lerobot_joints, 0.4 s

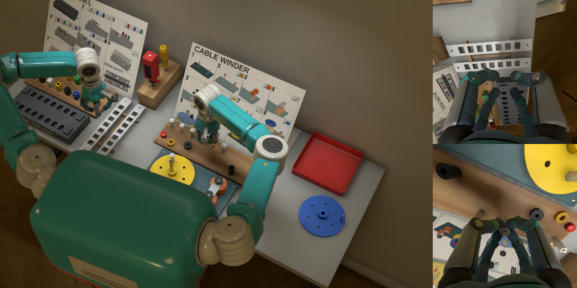R joints 79 18 -72 69 80 -87 6, 498 -23 83, -1 0 -100, 51 86 -1, 11, tips 0 -12 122, 12 0 122, 0 13 122, -13 0 122. L joints 88 80 -86 116 -80 78 -95, 409 326 185, -1 0 -100, -84 -54 1, 28, tips 0 21 123, 21 0 123, 0 -21 123, -21 0 123. Torso joints 448. Base. Camera -544 -460 1675, 53 21 -82, 37 -93 1
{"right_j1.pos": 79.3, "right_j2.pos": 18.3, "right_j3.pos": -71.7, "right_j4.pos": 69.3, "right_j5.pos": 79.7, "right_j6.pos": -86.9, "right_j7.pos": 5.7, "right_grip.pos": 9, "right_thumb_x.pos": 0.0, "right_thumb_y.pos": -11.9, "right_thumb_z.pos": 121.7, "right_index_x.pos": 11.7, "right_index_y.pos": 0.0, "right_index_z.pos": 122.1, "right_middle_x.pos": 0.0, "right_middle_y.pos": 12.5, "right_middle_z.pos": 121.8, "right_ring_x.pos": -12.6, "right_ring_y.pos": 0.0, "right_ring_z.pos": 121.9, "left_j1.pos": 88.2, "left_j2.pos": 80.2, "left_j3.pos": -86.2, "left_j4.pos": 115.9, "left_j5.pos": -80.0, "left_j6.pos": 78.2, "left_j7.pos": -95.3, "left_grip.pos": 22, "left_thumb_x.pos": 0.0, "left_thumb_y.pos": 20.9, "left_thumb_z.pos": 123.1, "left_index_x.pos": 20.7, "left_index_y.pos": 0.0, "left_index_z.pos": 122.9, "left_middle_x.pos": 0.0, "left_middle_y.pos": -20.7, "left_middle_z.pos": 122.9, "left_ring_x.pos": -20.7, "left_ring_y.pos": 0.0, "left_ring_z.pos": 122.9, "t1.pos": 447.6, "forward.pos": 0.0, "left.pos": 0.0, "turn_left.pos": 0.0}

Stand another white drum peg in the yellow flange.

{"right_j1.pos": 82.1, "right_j2.pos": 19.1, "right_j3.pos": -72.9, "right_j4.pos": 86.0, "right_j5.pos": 82.4, "right_j6.pos": -89.3, "right_j7.pos": -14.7, "right_grip.pos": 0, "right_thumb_x.pos": 0.0, "right_thumb_y.pos": -6.3, "right_thumb_z.pos": 118.8, "right_index_x.pos": 0.4, "right_index_y.pos": 0.0, "right_index_z.pos": 115.6, "right_middle_x.pos": 0.0, "right_middle_y.pos": 2.1, "right_middle_z.pos": 116.3, "right_ring_x.pos": -1.9, "right_ring_y.pos": 0.0, "right_ring_z.pos": 116.1, "left_j1.pos": 88.2, "left_j2.pos": 80.3, "left_j3.pos": -86.2, "left_j4.pos": 115.9, "left_j5.pos": -80.0, "left_j6.pos": 78.2, "left_j7.pos": -95.2, "left_grip.pos": 22, "left_thumb_x.pos": 0.0, "left_thumb_y.pos": 20.2, "left_thumb_z.pos": 123.3, "left_index_x.pos": 21.0, "left_index_y.pos": 0.0, "left_index_z.pos": 123.0, "left_middle_x.pos": 0.0, "left_middle_y.pos": -21.0, "left_middle_z.pos": 123.0, "left_ring_x.pos": -21.0, "left_ring_y.pos": 0.0, "left_ring_z.pos": 123.0, "t1.pos": 447.5, "forward.pos": 0.0, "left.pos": 0.0, "turn_left.pos": 0.0}
